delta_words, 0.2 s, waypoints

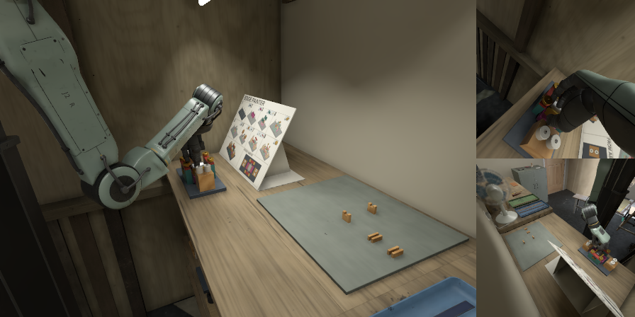R -178 346 883, -2 100 3, -51 -3 86, 29, tips 19 34 149, 32 86 151, 8 78 149, -13 48 79. Base. Camera 1277, -2 37 93, 100 7 0

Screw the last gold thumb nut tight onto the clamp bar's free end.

R left 25 up 1 away 16 tipaway 0 close 4t500500500i499490498m500501501r500500500 B500500500
